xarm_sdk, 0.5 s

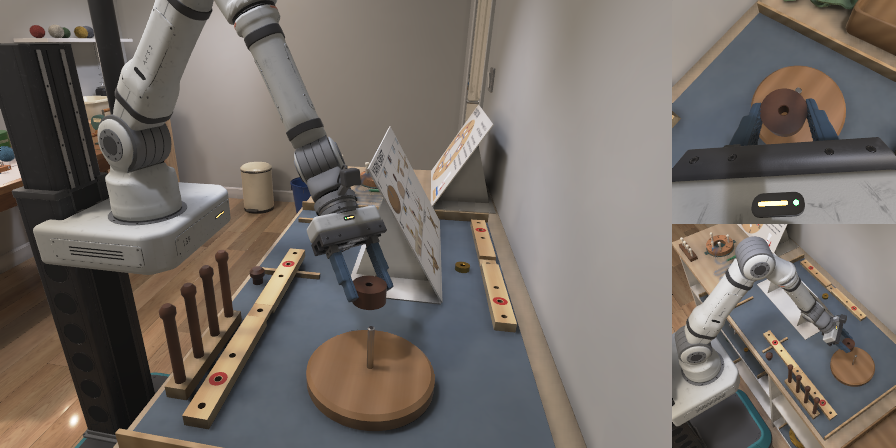R 593 -240 141, 46 -55 -69, -77 -64 0, 50. Base. Camera 663 -794 480, -20 90 -39, 98 21 -1
arm.set_servo_cartesian([592.6, -240.5, 141.0, -179.9, -46.0, -50.2])
arm.set_gripper_position(389)
base.move(0.0, 0.0, 0.0)

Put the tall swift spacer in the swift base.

arm.set_servo_cartesian([602.6, -282.6, 133.8, -179.8, -46.0, -50.2])
arm.set_gripper_position(309)
base.move(0.1, 0.0, 0.0)
